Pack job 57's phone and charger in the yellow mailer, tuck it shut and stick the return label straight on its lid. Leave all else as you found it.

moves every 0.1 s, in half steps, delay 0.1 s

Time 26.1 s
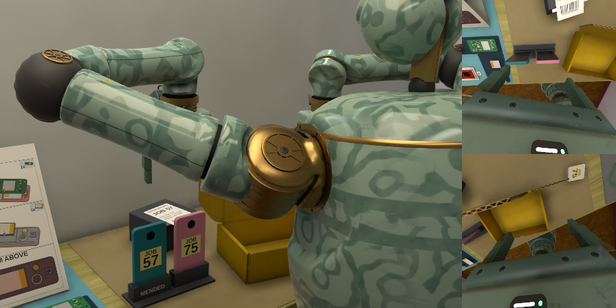C517 R555592527500600500592500539110e627532535 L481584483500600501592499539110e444530420

hold
R501494498 L501494498
R501482498e501478493 L501484498e500488497
R501468498e502460488 L501468498e501476498
R500456497502500501500e502448486 L501456496e504464495
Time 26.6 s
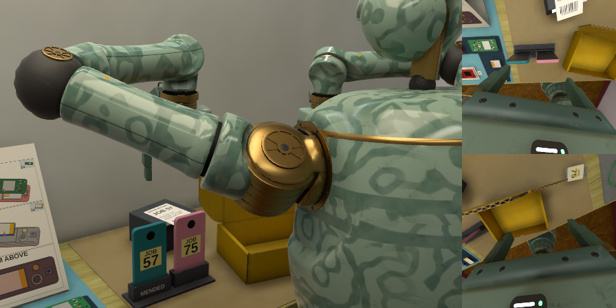C517 R555588527500600500592500539110e627528534 L481580483500600501592499538110e444527420

R501448496e502446486 L501448496502500501500e504460495
R501448498e502448486 L500448500e505458497
R500458500e499454489 L500458500e504462498
R500460500e499456489 L501460498e504462498
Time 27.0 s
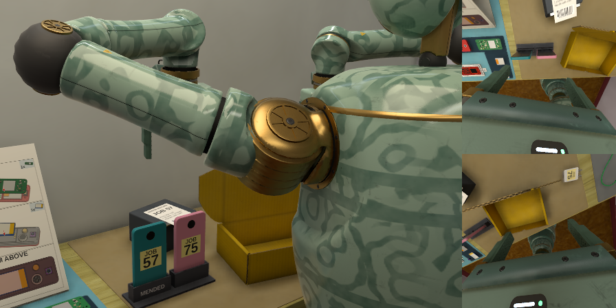C517 R555578527500600500592500539110e628517531 L481569483500600501592500538110e445518419

R500460500e501458490 L500462500e504462498
R501462498e501460490 L500462500e504462498
R503466500e499462492 L501464498e504466498
R502466501e499464492 L501466498e503468500
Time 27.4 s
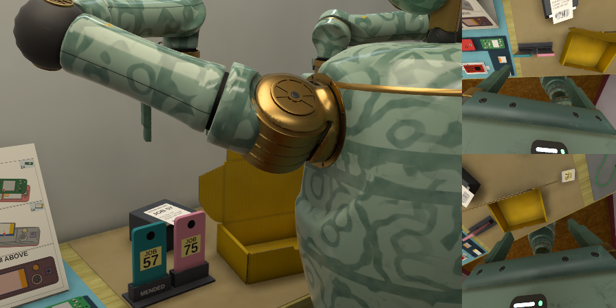C517 R555569527500600500592500539110e628508529 L481561483500600501592500538110e446510419

R500466500e498464493 L500466500e503468500
R498468499e498464493 L500466500e503466500
R500466500e498462493 L500466500e503466500
R500464500e498462493 L500466500e503466500
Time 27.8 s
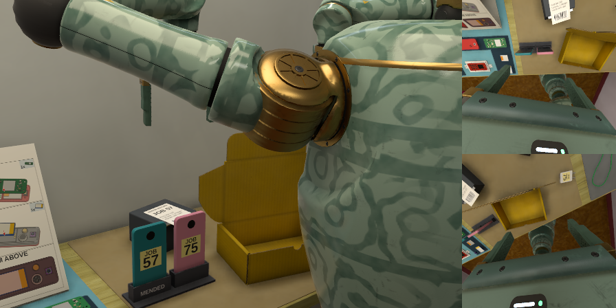C517 R555562527500600500592500539110e628500527 L481554483500600501592499538110e446503419

R500470500e498464496 L500470500498500499500e502468501
R501484498e497474497 L500482500e500478503
hold
R502500501498500499500
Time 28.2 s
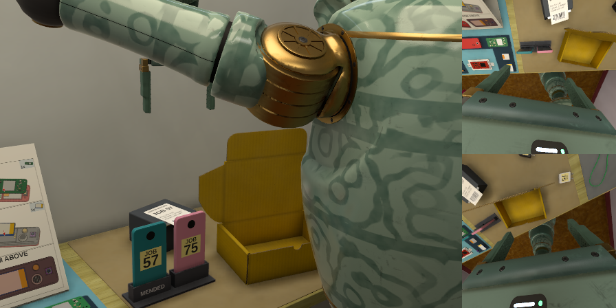C517 R555558527500600500592500539110e627494527 L481550483501600500592499538110e447498419

L500500500
hold
R500498497
B500497503
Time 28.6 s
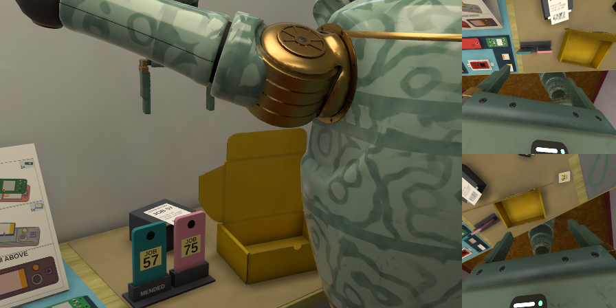C517 R555558527501600500592500539110e627494527 L481550483501600500592499538110e447499419

B499490514
B498479528
B497468542
B497460553
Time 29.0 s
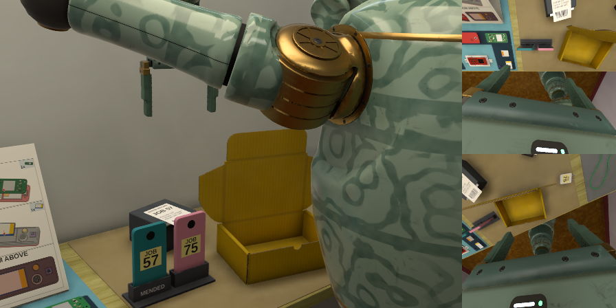C517 R554558527501600500589499546110e627494532 L484550478501600501589499545110e455499411

B498454561
B498450566
B497450566
B497453562
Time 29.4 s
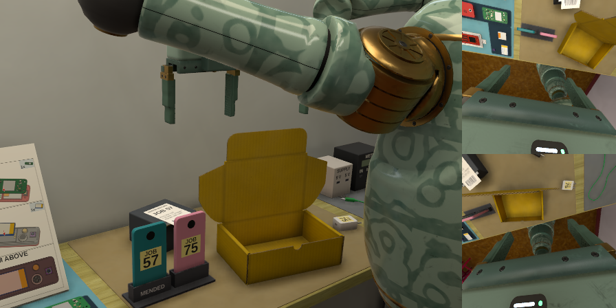C517 R555558529501600500579499562110e624494547 L494550467501600501579499561110e478499395

B498459555
B498466545
B498476533
B499487518
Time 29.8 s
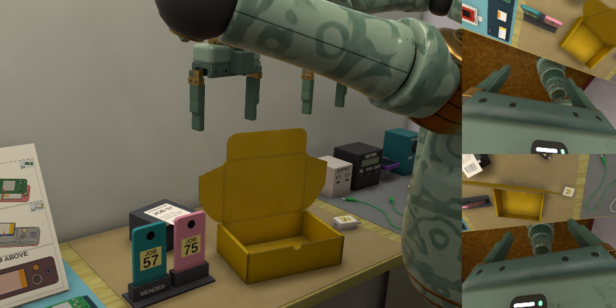C517 R554558529501600500569500572110e620494557 L503550460500600501570499572110e497499387

hold
hold
hold
hold
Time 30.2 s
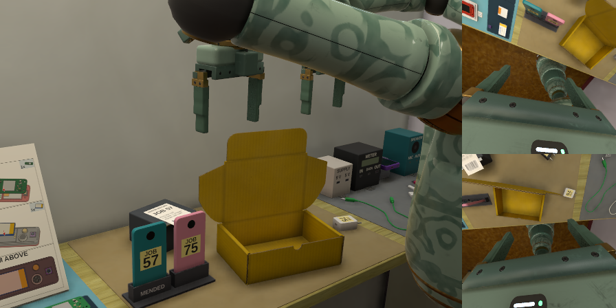C517 R554558529501600500569499573110e620494558 L503550459501600501569499572110e498499386

hold
L503498500
hold
hold
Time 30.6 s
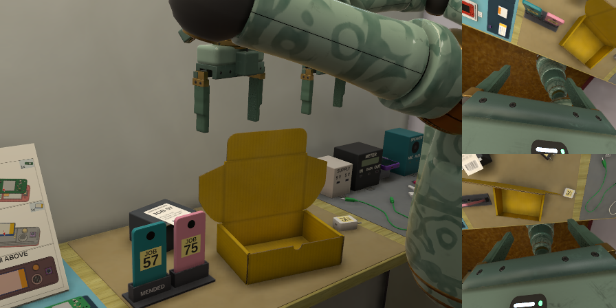C517 R554558529501600500569500573110e620494558 L504550459500600501569499572110e498499386

hold
hold
R504500501488512498460 L487534500511502509472
R506500502480522496460 L473572498520504520500
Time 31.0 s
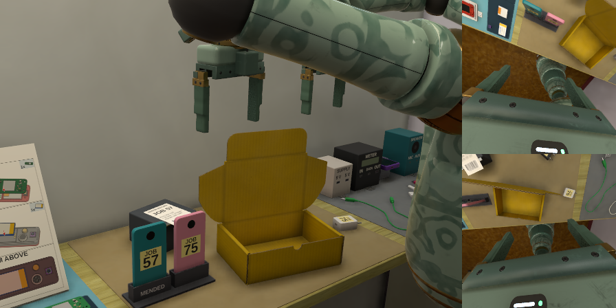C517 R554558529501600497571501571106e620495558 L503553459498600504569499572106e498501385

R506502505475528495460 L467588498525504524500
R507500504474528496489 L467588498526504525500
R506500505474528496500 L469588497526506525500
R506500505475526495500 L469588497526506525500
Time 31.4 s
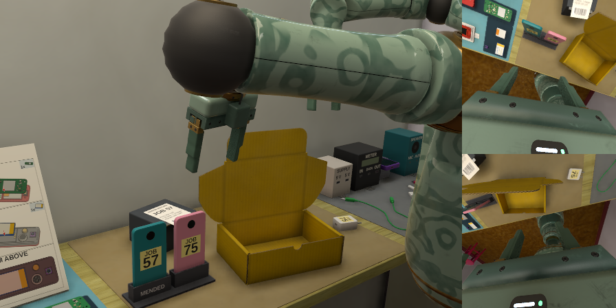C517 R555559530502598478584510553064e624501562 L495572459482596522572498569082e499514375

R505500504474526494500 L467590498526504525500
R503500505474528494500 L466590500526504525500
R503500505474528496500 L467586501526504525500
R502500507474526496500 L469584502526506525500
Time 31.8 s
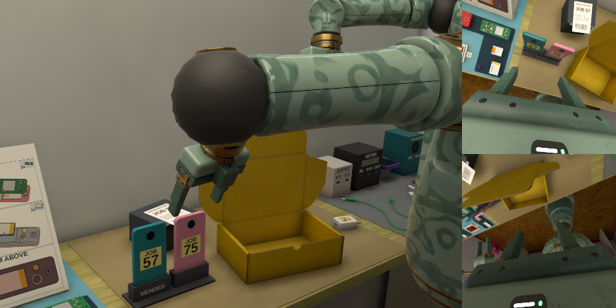C517 R556559531499591460593515532064e628507565 L488591460466586540574498567082e502524368

R502500507475526495500 L469582502526506525500
R500500506475526495500 L469582502526506525500
R502498507474528494500 L469578505525506524500
R502498507474528494500 L471576509525506524500e496546523
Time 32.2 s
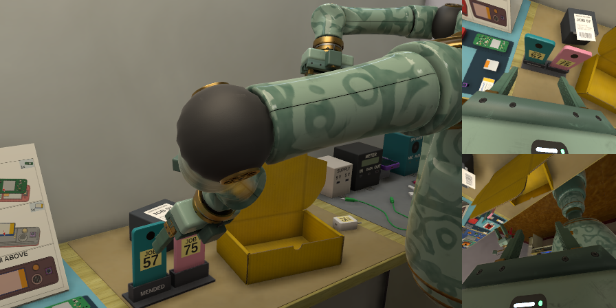C517 R556559533494584446598516513064e631511567 L482607461456572554576499564082e503530368

R501498508474526494500 L470578514525506524500e497556529
R499498507475524495500 L471574515524506521500e501566533
R500500506484516497500 L485548508515504513500e503546521
hold
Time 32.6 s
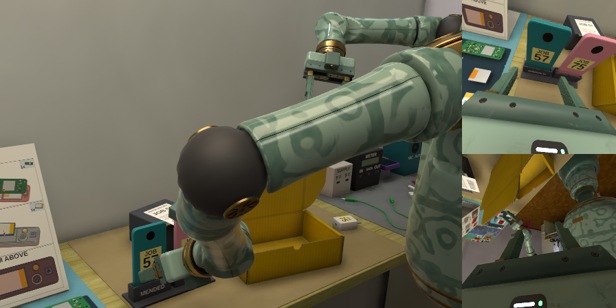C517 R556558535486573433599511491064e637518569 L475623464448554567579500561082e502543374

hold
hold
R499498504491510498500 L486498517
R498498509478522495500 L473494535
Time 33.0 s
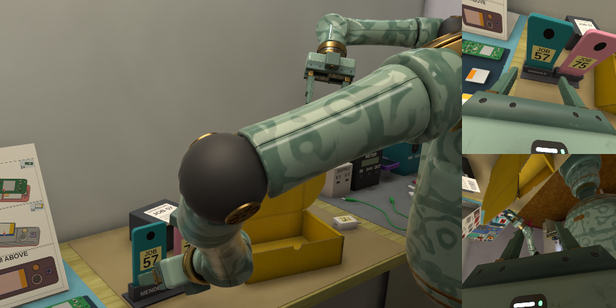C517 R556558535484571431599511488064e638519569 L474623465448553567579500561082e502544375

R498498512474526494500 L471494541
R498498512474526494500 L474496536
R498498512474526494500 L477496530
R498498512474526494500 L479496524
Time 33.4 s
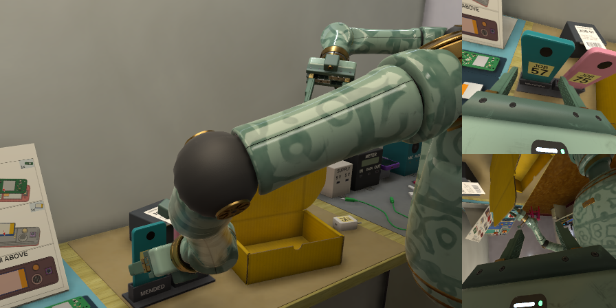C517 R555558537474559424595503470064e641523570 L469622473448553567579500561082e500545380

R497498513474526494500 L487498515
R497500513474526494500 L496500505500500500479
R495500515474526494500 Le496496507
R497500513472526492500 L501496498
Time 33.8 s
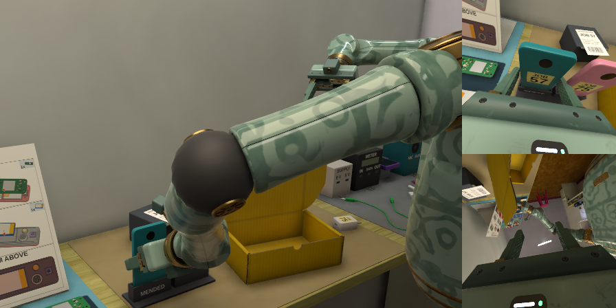C517 R554558540460544419586488451064e647530570 L467622475448553567579500561070e499545384

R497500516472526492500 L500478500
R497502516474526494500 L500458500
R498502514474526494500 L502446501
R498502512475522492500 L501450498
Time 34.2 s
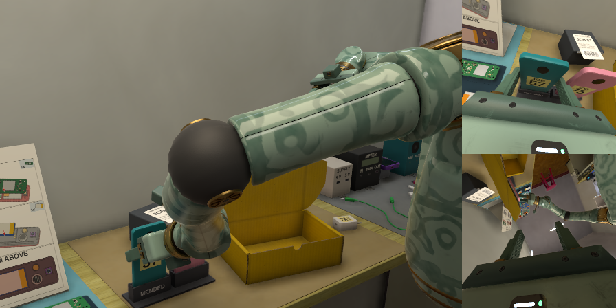C517 R553558544447530421574472439064e653534570 L467615475448553567579500561072e499540381

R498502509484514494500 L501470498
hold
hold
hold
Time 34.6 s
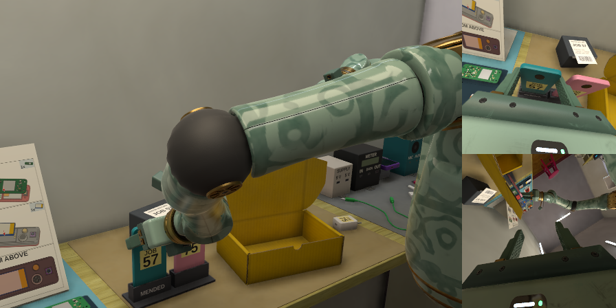C517 R553559545443526422570466437064e655536570 L467611475448553567579500561071e499538380

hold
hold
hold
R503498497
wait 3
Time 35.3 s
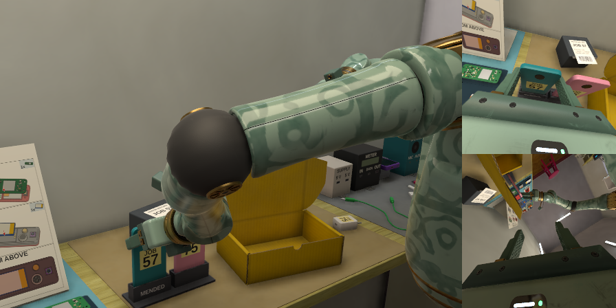C517 R553558545443526422570466437064e655536570 L467611475448553567579500561071e499538380

R499502507488510498500 L500500500
R498506514477520493500 L500502500500500500511
R500508516472524492500e524512497
R498508514472524492500 L503502500
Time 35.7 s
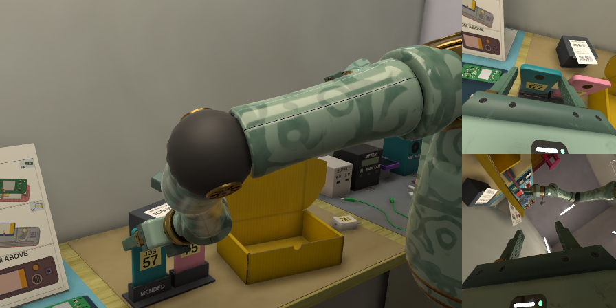C517 R553560547435518426561455435064e658538569 L467611475448553567579500561082e499539380

R497508516472524489500 L500520500
R495510515472524489500 L499538502
R497510516474524491500 L499548502
R499510517472524492500 L499544502e500524521
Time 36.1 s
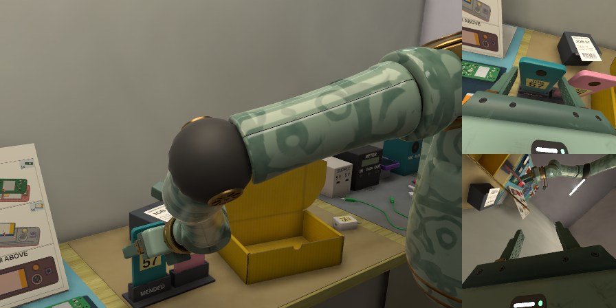C517 R552562550423510436545438436064e663541568 L466618476448553567579500561082e499543383

R499510517472524492500 L500526500
R499512517472524489500 L500508500500500500476
R500512516472524489500
R498512514472524489500
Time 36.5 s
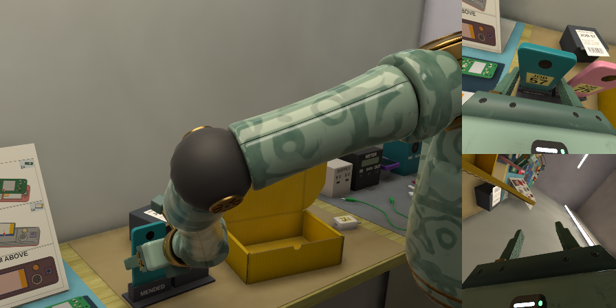C517 R552564554414504450529422444064e668544566 L466622476448553567579500561070e499545384

R499512517472524489500
R497512519474522491500 L501496498
R499514517474522491500 L501478498
R501514517472522489500 L500456500
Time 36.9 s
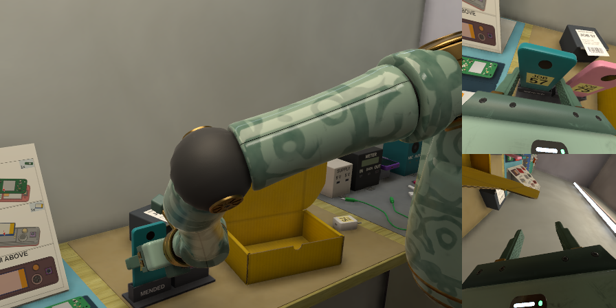C517 R551567558407502464514410458064e671547565 L466620476448554567579500561071e499544384

R501514517472522489500 L500446500502500501500
R501512517475522489500 L500450500
R501508511484514491500 L502468501
hold
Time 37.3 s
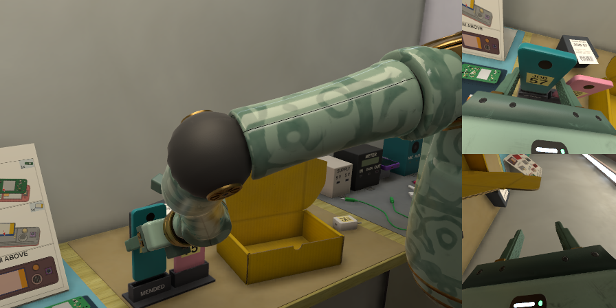C517 R551570561403504477502404473064e674548563 L466611476448553567579500561071e499539380

R500500500
L500498500
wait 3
L500496500
hold
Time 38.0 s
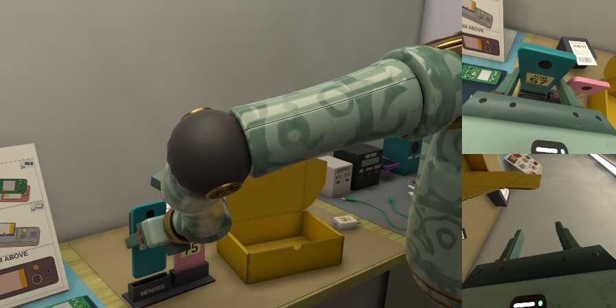C517 R551570561403504477502404474064e674548564 L466611476448553567579500561071e499539380

hold
hold
R502506507488510495500 L509482477498490487500
R501512514477518491500 L519466456495482475500
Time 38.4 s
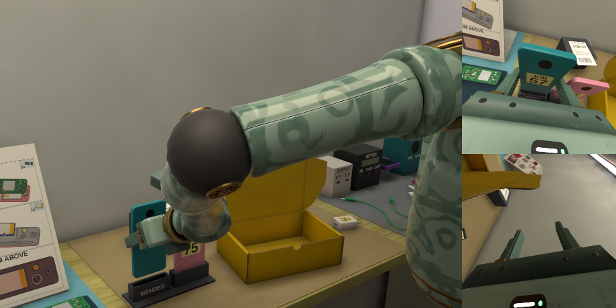C517 R551571562402505480500403477064e674549563 L467609474448555565577498563071e499537379

R501514517472522489500 L526462457493480471500e504452467
R501514517474522488500 L530466471492480469500
R502518520472522487500 L533470486492478469500
R504516520472522487500 L539474497493478468500
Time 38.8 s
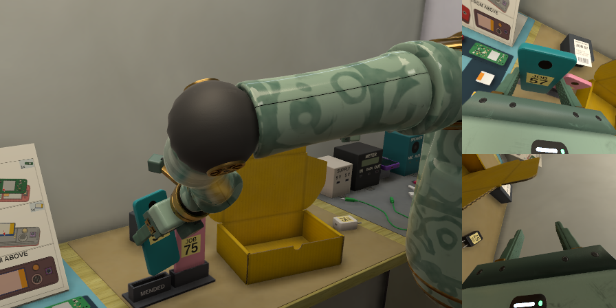C517 R551574566401511494489401498064e676551562 L473602468453570554565485575071e499529374

R504516517472522487500 L548476509493480468500
R504514517472520487500 L551478520492480469500
R503516518472520487500 L554484533492480469500
R504514520472520487500 L556488542493480468500e480484564
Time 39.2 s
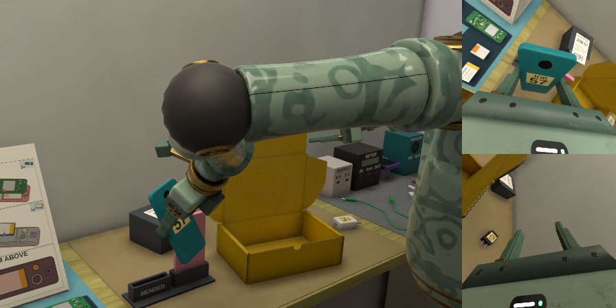C517 R552578570402521506480404521064e677553561 L483598471464582544548477584071e497525380

R506514518472520487500 L561492549493478468500e479482577
R507516516473520485500 L562498553492480469500e481484581
R507516516472520484500 L563504556493480471500
R507514516470520485500 L560508559493480471500
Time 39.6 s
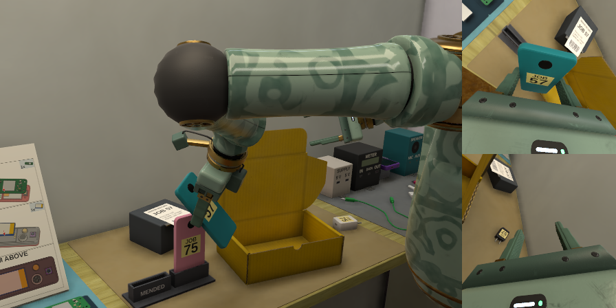C517 R553581574407534514475414544064e676553561 L497598482478592534528473592071e493523397

R507512516472520487500e493502499 L562512560495480469500
R508514515472520487500 L563518559495480469500
R510514513472520484500 L561522555495480469500
R510514513472518484500 L558526552492480469500
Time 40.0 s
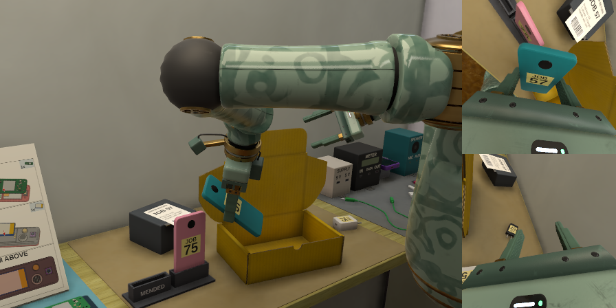C517 R554584577414547519475429565064e674553562 L510602495496596527508474596071e493524415

R510514513470518485500 L555530550492480469500
R510512513470518485500 L553532548495480469500
R511512512472518484500 L550536543495480469500
R511512512472518484500 L548538539495480469500
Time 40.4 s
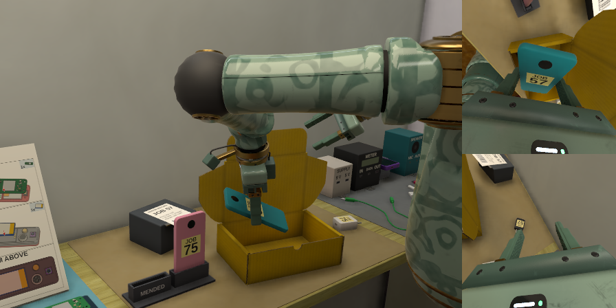C517 R556588580423561518478448582064e671551563 L522610506515597521487480597071e497531428

R511512512470518485500 L548542536493480471500
R512510510470518485500 L546546532493480471500
R512510510472518484500 L543550529495478469500
R512510510472518484500 L540556524493478471500
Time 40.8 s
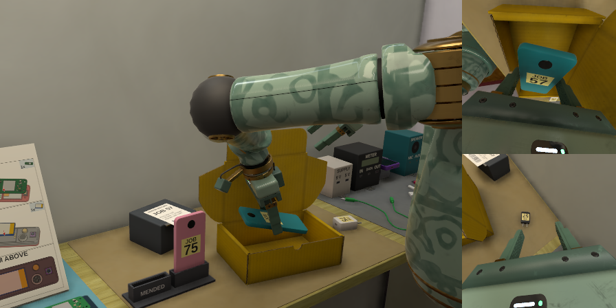C517 R559590583433573513485469594064e668549565 L532620513534592520469491595071e502541436

R512510510470518485500 L534564516495482475500
R513510509470516485500 L526566509497486479500
R513508509470516485500 L515562505498492487500
R512508508472516487500 L506554500
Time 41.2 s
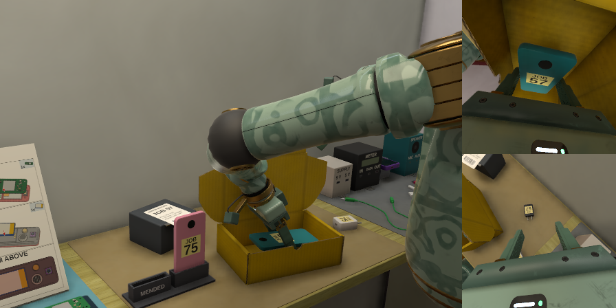C517 R561593585442582503495492600064e664547566 L537634516546586521458500591071e509554440

R507504504484510491500 L500538497
L500526497
hold
R500498500500500500500 L500506497500500500500
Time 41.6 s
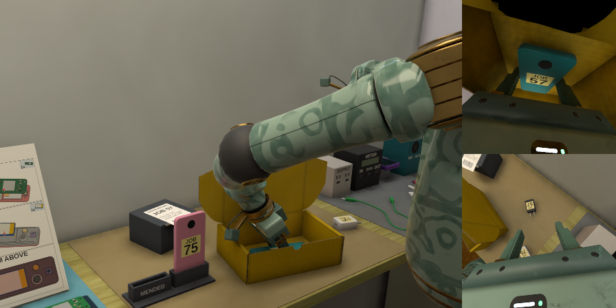C517 R562593586445584500499500600064e662547566 L538639516546586521458500591071e511557440

R500500503
hold
L500498500500500500500
hold
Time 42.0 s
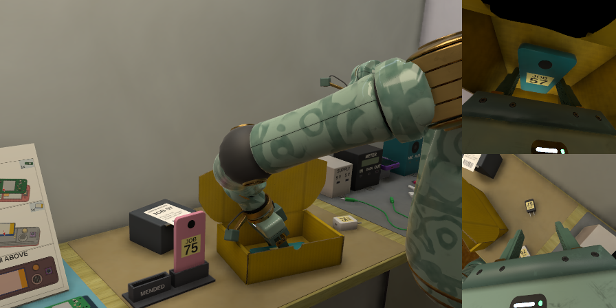C517 R562593586445584500500500600064e662547566 L538639516546586521458500591071e511558440

hold
hold
R479530487 L500500500500500500511
R459560478 L500494500
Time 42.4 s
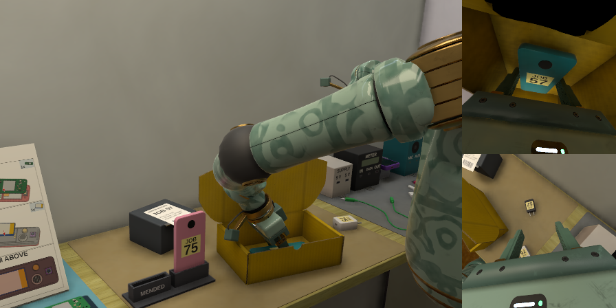C517 R561595585445584500500500600064e661548566 L538639516546586522458500591071e511557440

R448574474 L500468497
R448574474 L498436496502504501500
R450572473 L497412495506514502500
R451572474 L495406493507524504500
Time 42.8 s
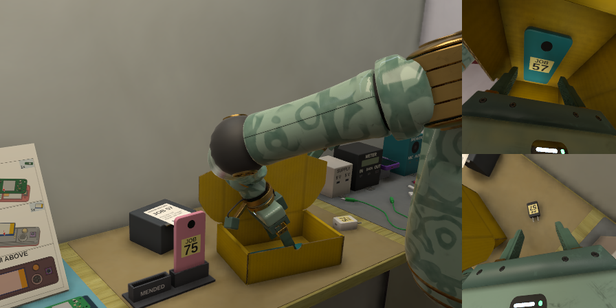C517 R550611580446584499499501600064e649557562 L537627516546586521462497593082e506551438

R450574478 L494420492512530505500
R453570484 L494440492512532505500
R469544490 L495468493506522502500
L498488499
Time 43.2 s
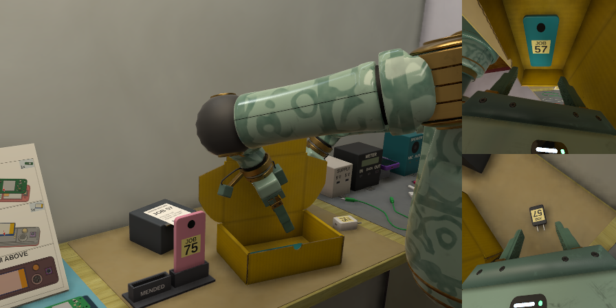C517 R540625576446584499499501600064e639563557 L536615514546587518481489598082e502544435

hold
R503498500500498500500
hold
hold
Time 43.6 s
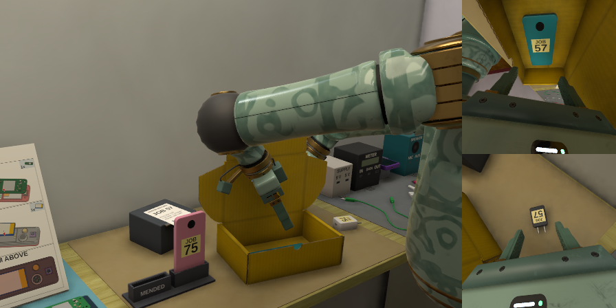C517 R540625576446584499499500600064e638563557 L536614514547587518482490598082e502544436

hold
L501500498
hold
L501500498
L501500498
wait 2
R484522500500500500494 L497484495507514504500
